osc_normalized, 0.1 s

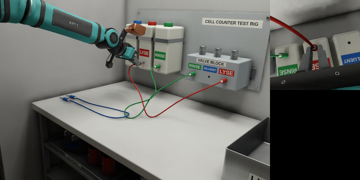R 826 224 179, 81 20 -55, -25 97 0, 14. Camera 167 -813 421, 51 81 -30, 85 -53 3

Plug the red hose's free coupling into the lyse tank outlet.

[0.027, 0.005, -0.001, 0.010, 0.000, 0.000, 1.00]
